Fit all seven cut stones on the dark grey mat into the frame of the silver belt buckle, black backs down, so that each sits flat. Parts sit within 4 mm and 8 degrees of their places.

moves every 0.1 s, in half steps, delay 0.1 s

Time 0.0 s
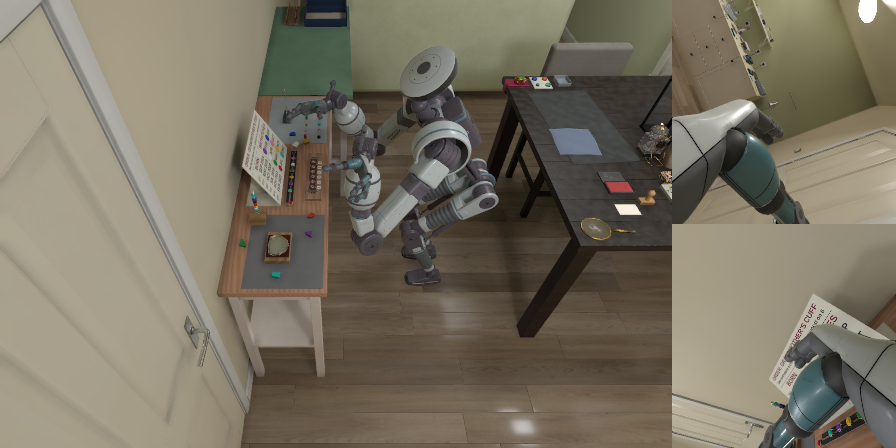C549 R465796664488483402401512510119t521486652i530630654m506630655e556899743 L503754515423483438439490579119t521513652i530370654m506370654e533875550

hold
R501502509500502500500
R504504520499504502500
R508506539501508504500
R510510556502510505500
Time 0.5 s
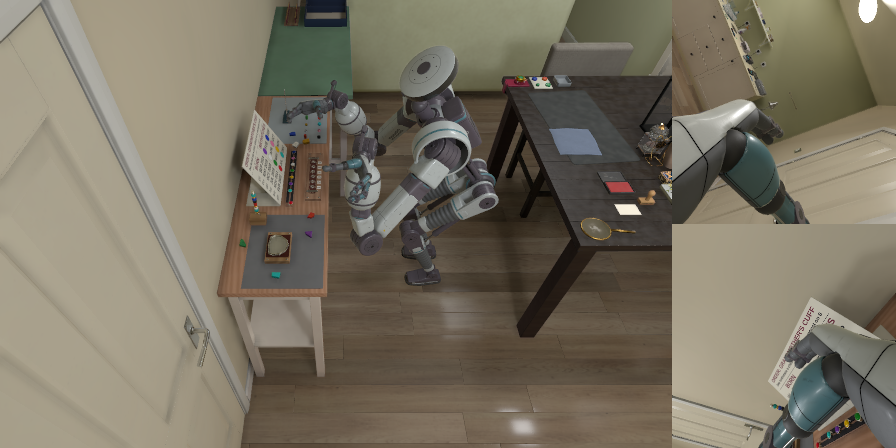C549 R466797668486483403401511513119t521486652i530630654m506630655e559900745 L503754515423483438439490579119t521513652i530370654m506370654e533875550

R517512574502514507500
R525510587503516510500
R530508585505518510500
R528506571505516510500
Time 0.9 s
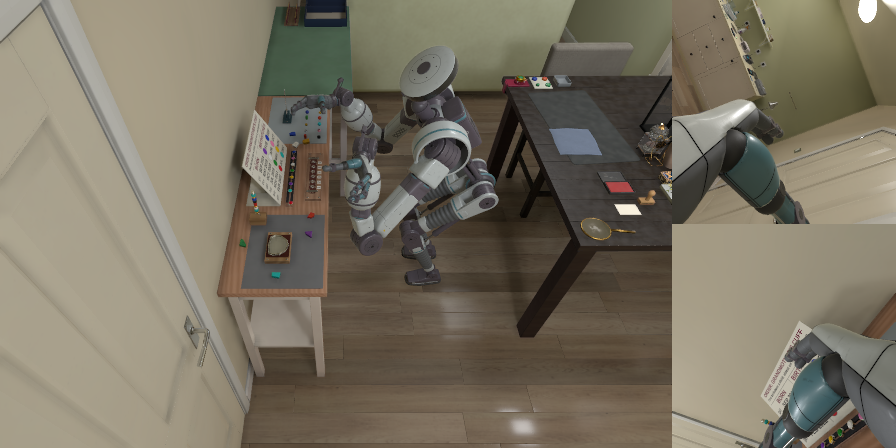C549 R470799685476485404403505524119t521486652i530630654m506630655e571902754 L503754515423483438439490579119t521513652i530370654m506370654e533875550

R522504552504510508500
R515502535502506505500
R509500518503504503500
R504500508
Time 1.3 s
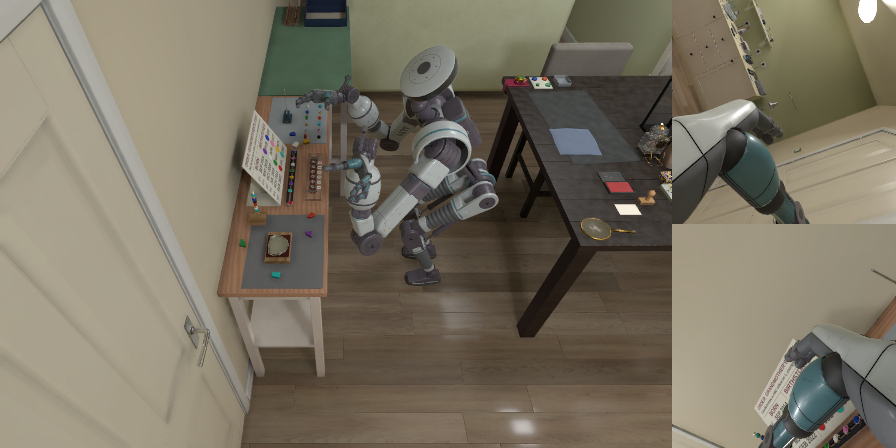C549 R474800693470486405405500530119t521486652i530630654m506630655e579902758 L503754515423483438439490579119t521513652i530370654m506370654e533875550

hold
hold
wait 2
B500502501
B501505501
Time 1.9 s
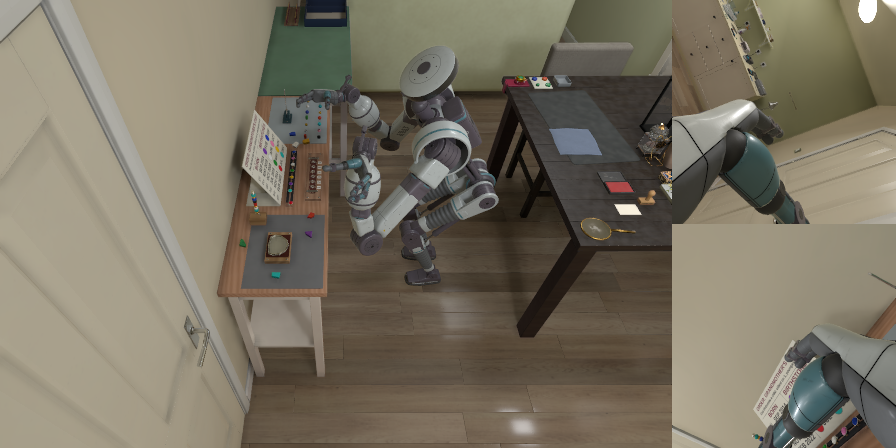C549 R474800693470486405405500530119t521486652i530630654m506630655e579902758 L503754515423483438439490579119t521513652i530370654m506370654e533875550

B501508502
B501510502
B501512503
B502514503
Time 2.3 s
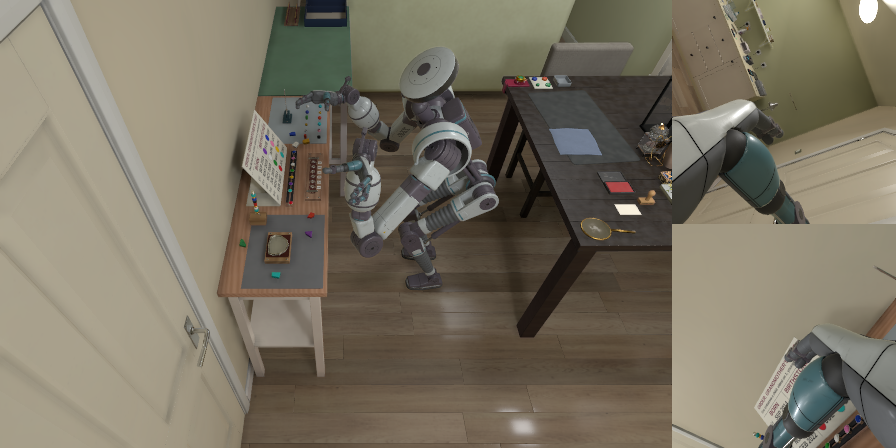C549 R473800689471486405404500529119t521486652i530630654m506630655e578902754 L503754511424483438438490578119t521513652i530370654m506370654e533875545

B502516504
B502519504
B502521505
B503523505
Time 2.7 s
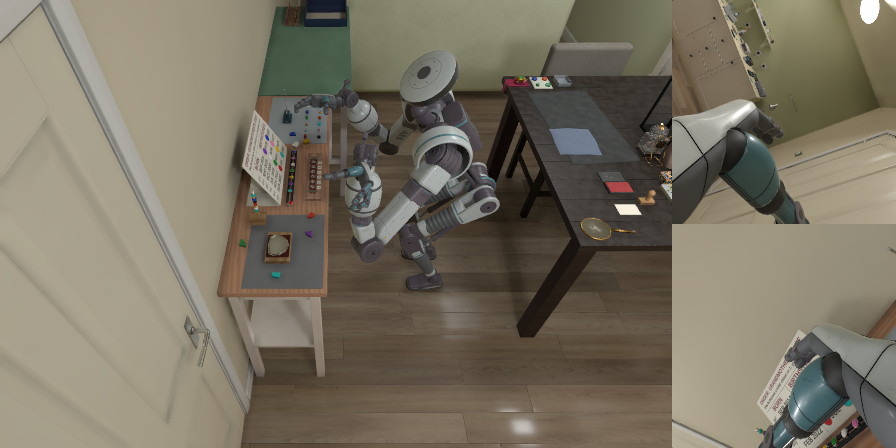C549 R472800680472486405404500528119t521486652i530630654m506630655e576902745 L504754502424483437438490577119t521513652i530370654m506370654e533875536

B503525506
B503527506
B503529507
R501500498 B504531507
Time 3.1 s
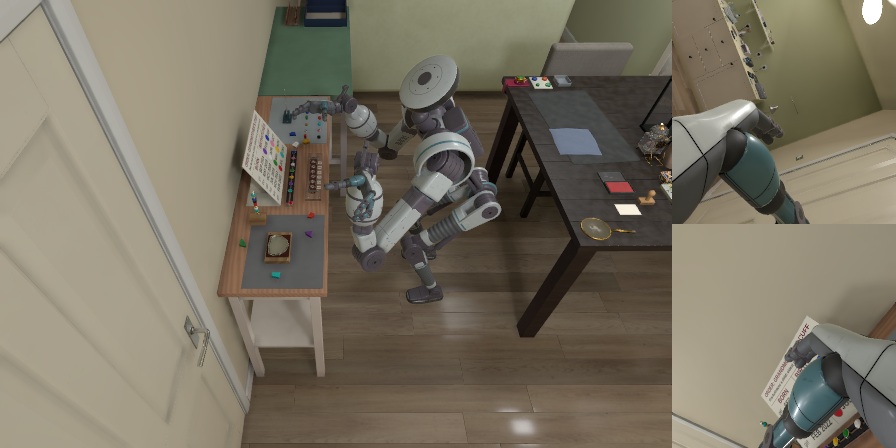C549 R470800667474486405404500527119t521486652i530630654m506630655e573902733 L506754489425483436436490576119t521513652i530370654m506370654e534875523

B504532507
B504534507
B504535508
B504536509
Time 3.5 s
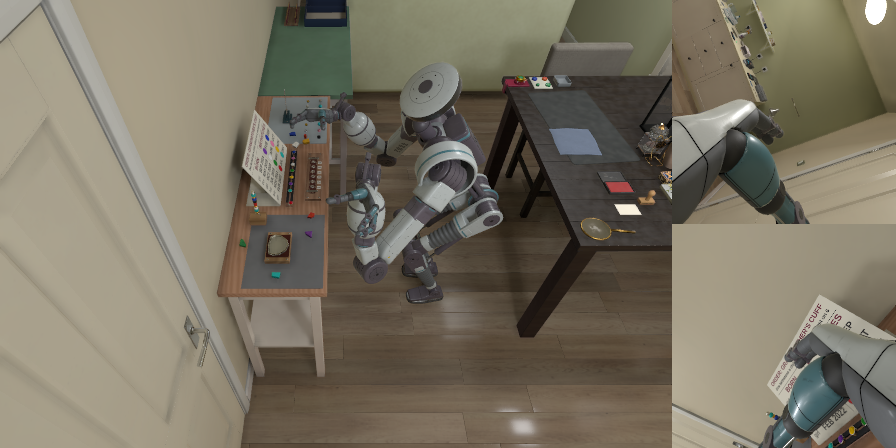C549 R469800649476486404403500525119t521486652i530630654m506630655e570902718 L508754473427483434435490575119t521513652i530370654m506370654e536874507

B504537509
B504539509
B504540509
B505541509
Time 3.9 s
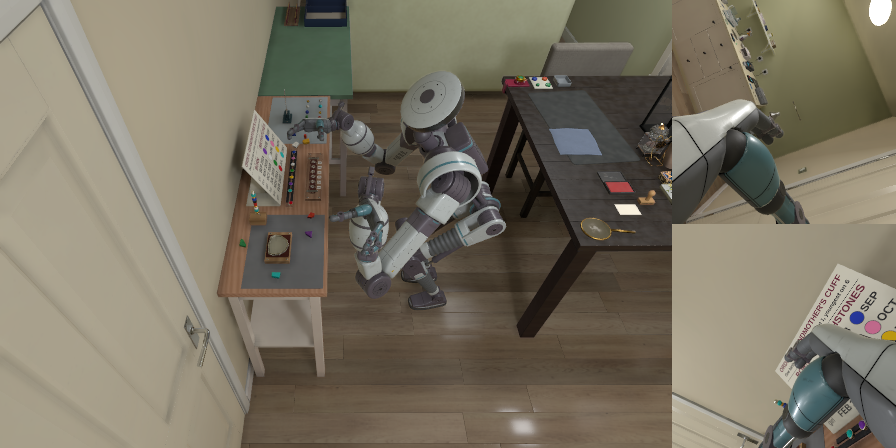C549 R467800629478486403402500522119t521486652i530630654m506630655e567902700 L511754454429483432433490573119t521513652i530370654m506370654e538874489

B505541509
B505541509
B504542510
B504542510
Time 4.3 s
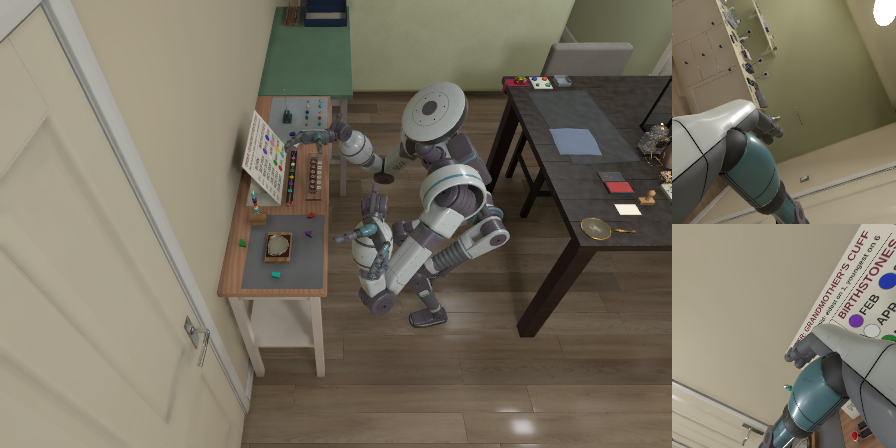C549 R466800608481486403402500519119t521486652i530630654m506630655e564902681 L514754433430483430431490571119t521513652i530370654m506370654e541874469

B505542510
B505542510
B505542510
B505542509
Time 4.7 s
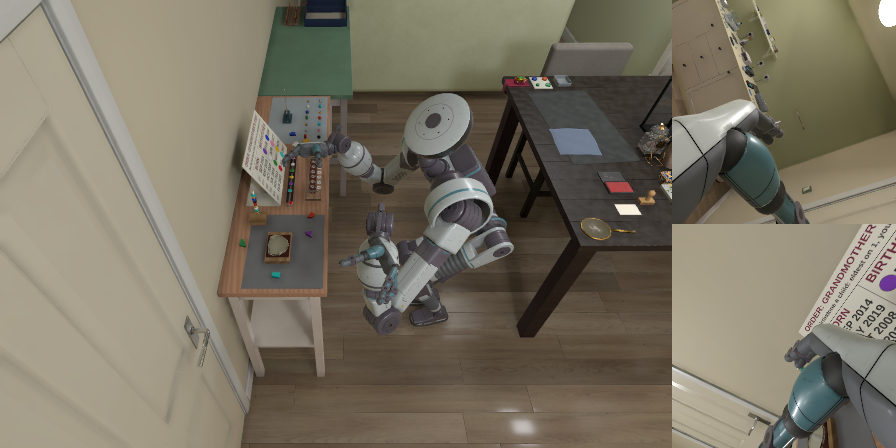C549 R466800585484486402401500517119t521486652i530630654m506630655e561902661 L519754412433483428429490569119t521513652i530370654m506370654e544875449

B505542509
B504541509
B504540509
B504539509
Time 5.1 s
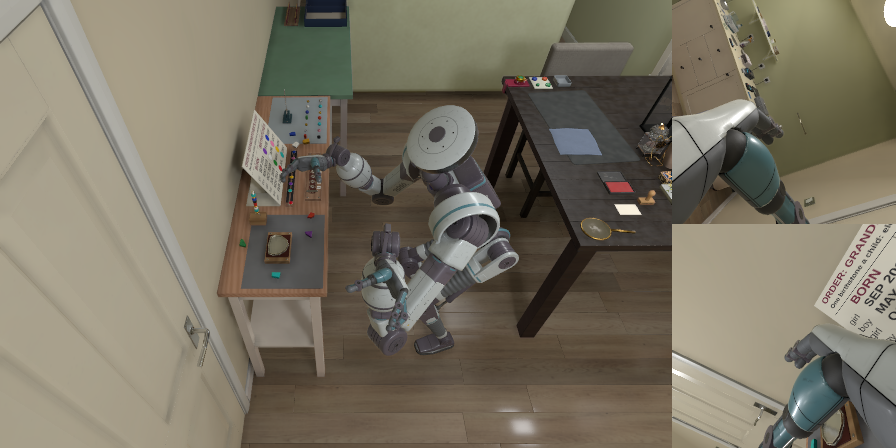C549 R466800563486486402401500514119t521486652i530630654m506630655e559902642 L524754392434483426427490567119t521513652i530370654m506370654e548875429

B504538509
B504537509
B504536508
B504534508
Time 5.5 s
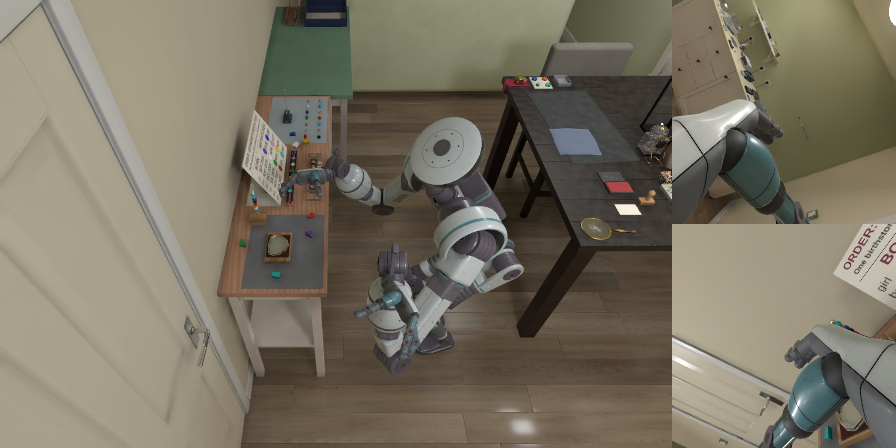C549 R467800543489486402401500511119t521486652i530630654m506630655e558902625 L529754374436483425425490566119t521513652i530370654m506370654e553874412

B504532508
B504531507
B504530506
B503528506
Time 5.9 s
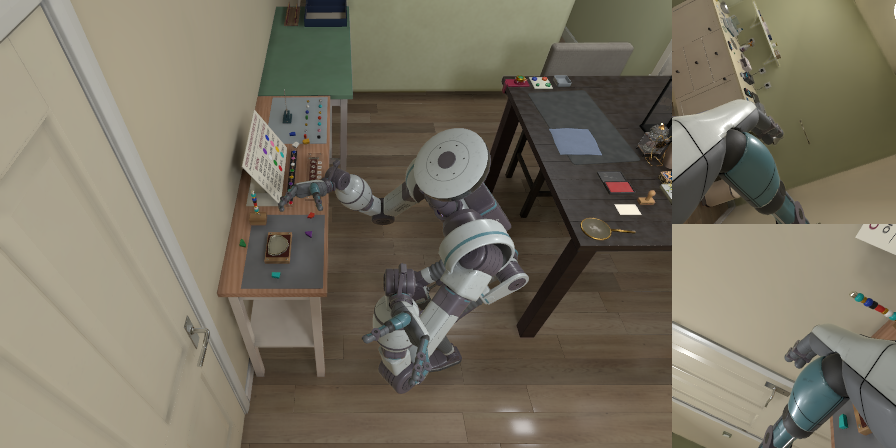C549 R468800526491486401400500509119t521486652i530630654m506630655e557902610 L534754358438483423424490564119t521513652i530370654m506370654e556875397

B503526506
B502524506
B502522505
B502519505
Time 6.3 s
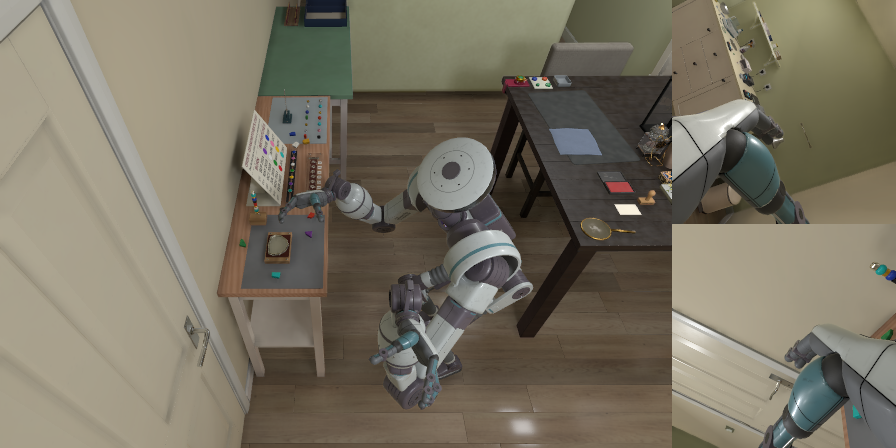C549 R469800513493486401400500507119t521486652i530630654m506630655e557902599 L538754346439483422423490563119t521513652i530370654m506370654e559875385

B502517504
B502515504
B502513503
B502511502
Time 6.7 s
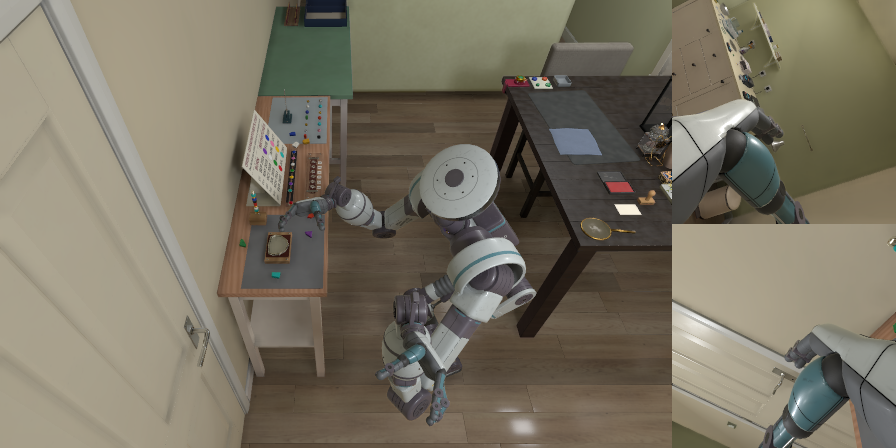C549 R470800504494486401400500506119t521486652i530630654m506630655e557902591 L541754338440483422422490562119t521513652i530370654m506370654e562875378

B501508501
B500506501
hold
hold
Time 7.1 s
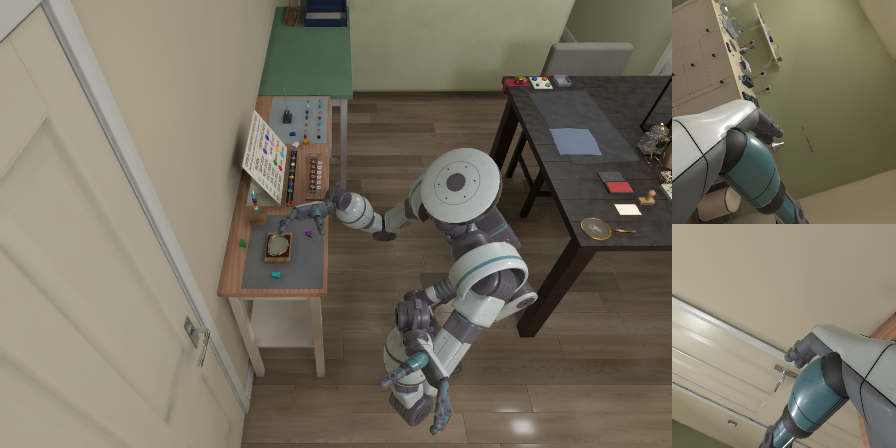C549 R470800500494486401400500506119t521486652i530630654m506630655e557902589 L542754334441483421422490561119t521513652i530370654m506370654e562875375

hold
hold
hold
hold
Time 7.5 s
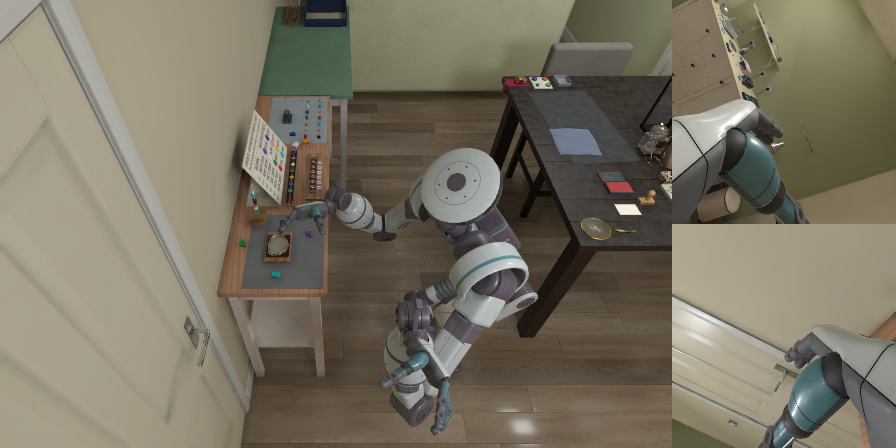C549 R471800500494486401400500506119t521486652i530630654m506630655e557902589 L542754334441483421422490561119t521513652i530370654m506370654e562875375

hold
Ri498500500m500484500
Ri495500500m500452488
Ri493500499m502432459
Ri494500499m503446442
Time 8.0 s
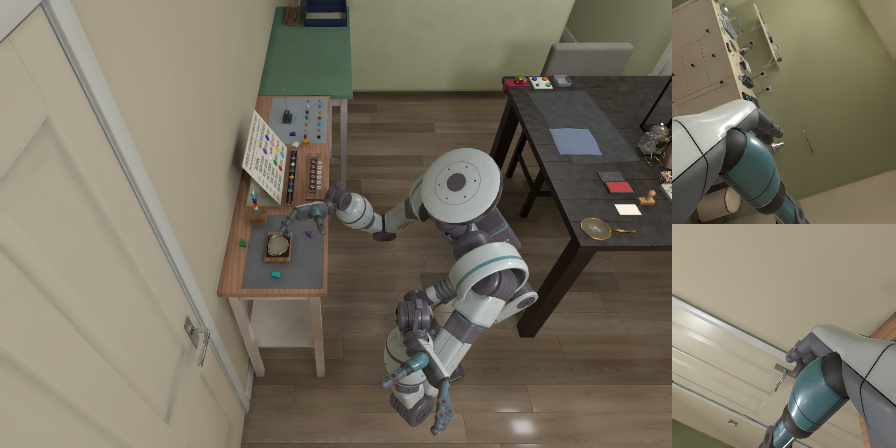C549 R471800500494486401400500506097t521486652i525629653m506579639e557902589 L542754334441483421422490561119t521513652i530370654m506370654e562875375

Rm503475455
hold
Rm500499494
hold
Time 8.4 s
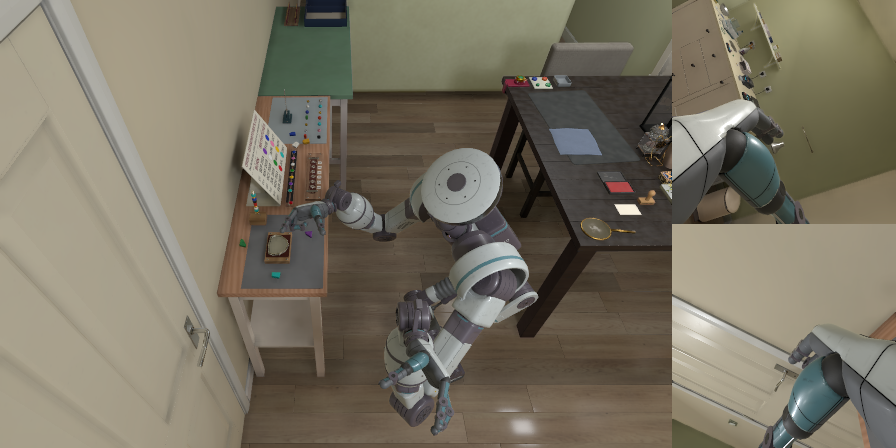C549 R471800500494486401400500506085t521486652i522629653m509554594e557902589 L542754334441483421422490561119t521513652i530370654m506370654e562875375

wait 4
R500500513t500503501i500490502
R501502528t500507501i500486502
R502506549502502507500t500509501i500485501
R502510566505502515500t500510500i500488500
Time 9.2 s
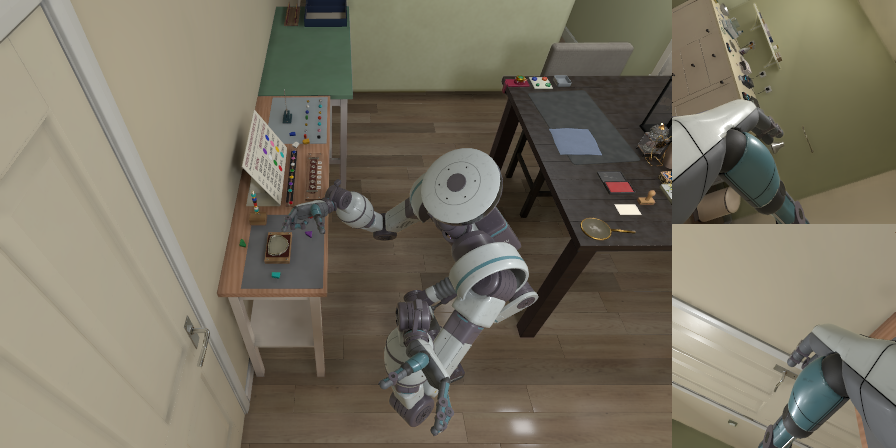C549 R471800504494486401400499506074t522491653i522617655m508554593e560901593 L542754334441483421422490561119t521513652i530370654m506370654e562875375

R502518579513502524500t500510500i500490500e555478579
R502524585522504529500t500511500i500490495e558470588
R501526581533504533500t500511500i501490490e551458592
R503524571542502532500t500510499i502490485e535450588
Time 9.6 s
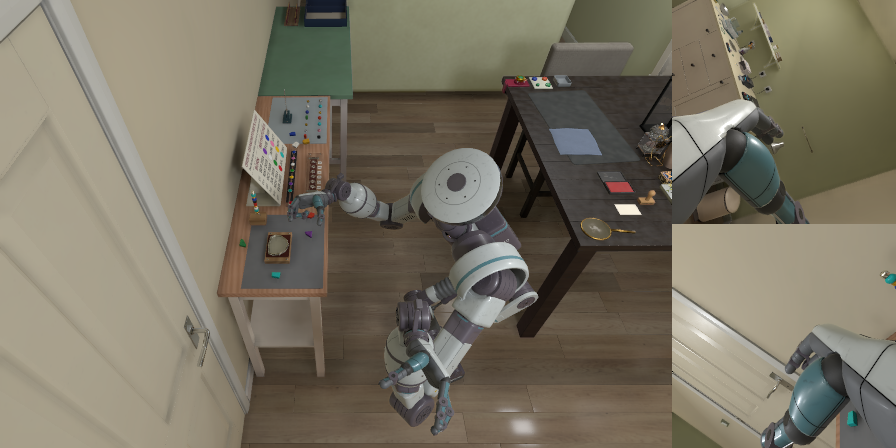C549 R471805520493498400402481507053t522505653i522602651m508554593e572895611 L542754334440483422422490562119t521513652i530370654m506370654e562875375

R502520560544500530500t500510494i502491486
R502520549546500527500t502511485i502491491
R502518543548498525500t502511482i501491497
R503516541549496523500t501508486i500497499
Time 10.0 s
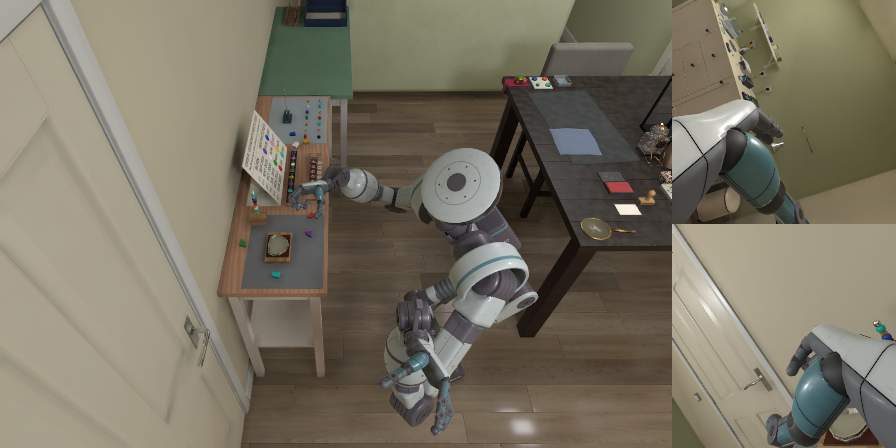C549 R472810532490528404409460498032t524520643i525589635m508554593e575884626 L542754334440483422422490562119t521513652i530370654m506370654e562875375

R502516537549496523500t500508494i500497500
R501514534550494522500t500508499i500498500
R501516532550492520500t500500503i501495499m500500499
R501516532551492518500t500495500i500499500m500501500
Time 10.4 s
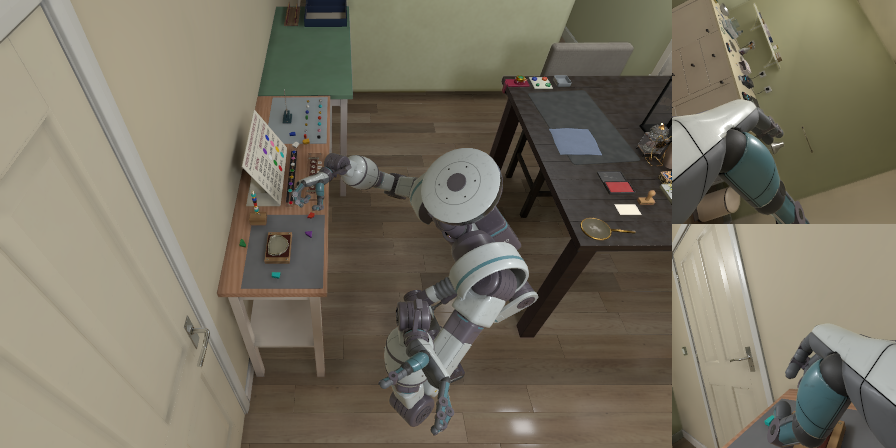C549 R472815541486558419417449478019t524530634i525585635m508554593e574871638 L542754334441483421422490561119t521513652i530370654m506370654e562875375

R501516532552490516500t500498499
R502516530552488516500t501504498
R502518530552486514500t500505499
R501520532552486510500t500502499i500499499m500499500
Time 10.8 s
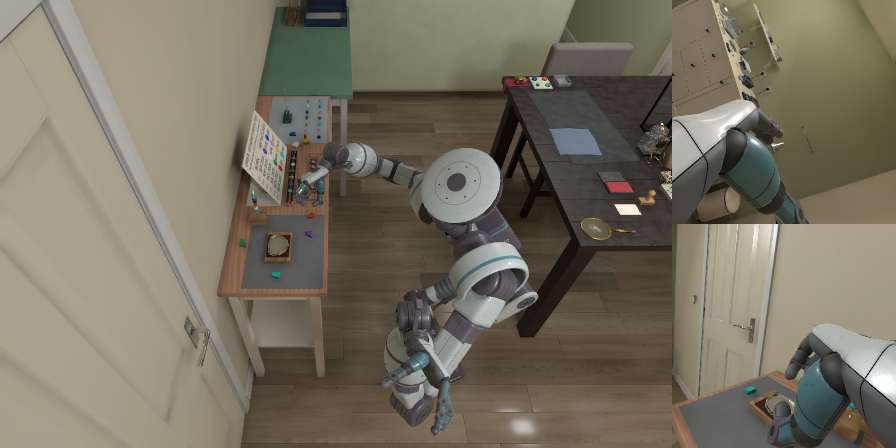C549 R472820548483581444425452454020t524529634i525584635m508555593e571857647 L542754334441483421422490561119t521513652i530370654m506370654e562875375

R501520534551484507500t500506498i501493497m500499497
R501522539551480505500t500501500i500500501m500499500
R502526543551476501500t500501500i500500501
R501530551546474495500t500499501i499504501m500500501
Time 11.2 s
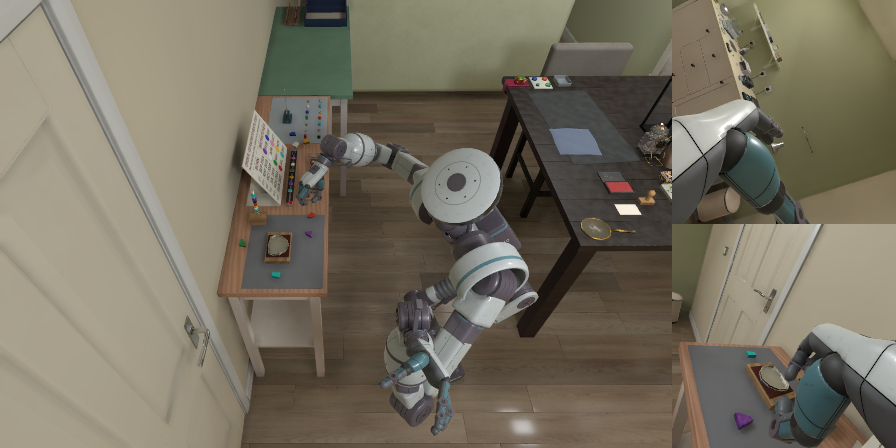C549 R473825557483595475435470430015t524533633i526582635m508554592e568839655 L542754334441483421422490561119t521513652i530370654m506370654e562875375

R498538565539468490500
R500546580531462485500
R499548589516462484500
R501546589505466487500
